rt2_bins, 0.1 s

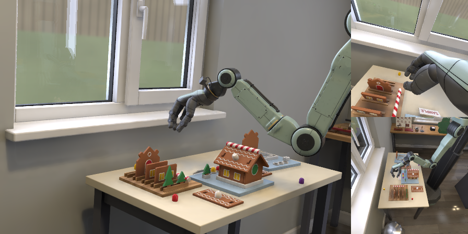R 647 -165 194, 33 24 -91, 68 -73 6, 16, tips 19 39 148, 31 73 150, 8 73 150, -13 49 80. Base. Camera 524 1464 501, 8 -98 -17, -99 -9 8

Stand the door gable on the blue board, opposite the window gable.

0 139 140 125 131 127 135 221 128 128 128 128 128 128 128 128 128 128 128 128 128 128 128
